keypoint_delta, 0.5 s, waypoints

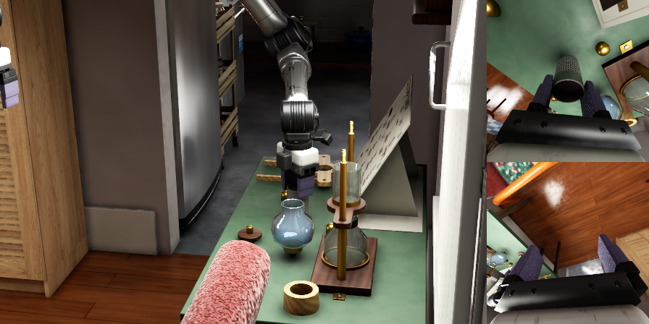R -532 466 1598, 0 100 0, -90 0 45, 94. L 105 738 1726, 0 100 0, 54 1 -84, 48. Base. Camera 845, -1 36 93, 100 3 0

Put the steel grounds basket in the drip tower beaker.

R500500500 L526356447493499510505499490 B500500500
